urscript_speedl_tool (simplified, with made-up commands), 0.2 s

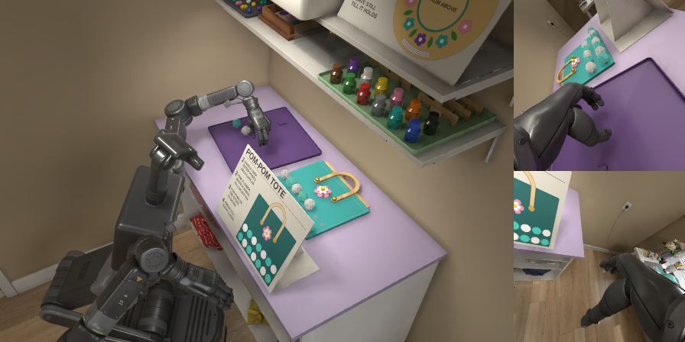R -157 1016 620, 0 100 0, 100 0 -6, 96, tips 15 -12 123, 21 106 124, 4 106 125, -13 107 122, -28 104 102. L -27 1188 1473, 1 100 0, -54 0 84, 44, tips 15 -17 124, 24 -76 125, 6 -76 126, -10 -40 66, -22 -39 59. Base. Camera 2060, -2 68 73, 100 3 0

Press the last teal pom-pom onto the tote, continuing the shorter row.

right: speedl(in_tool([0.000, -0.002, -0.001, 0.00, 0.00, 0.00]), a=5)
right: rq_move(0)
right: set_thumb([0.000, 0.000, 0.000])
right: set_index([0.000, 0.000, 0.000])
right: set_middle([0.000, 0.000, 0.000])
right: set_ring([0.000, 0.000, 0.000])
right: set_little([0.000, 0.000, 0.000])
left: speedl(in_tool([-0.018, 0.234, -0.003, 0.01, 0.00, -0.38]), a=5)
left: rq_move(136)
left: set_thumb([0.000, 0.000, 0.000])
left: set_index([0.000, 0.000, 0.000])
left: set_middle([0.000, 0.000, 0.000])
left: set_ring([0.000, 0.000, 0.000])
left: set_little([0.000, 0.000, 0.000])
set_base([0.000, 0.000, 0.00])
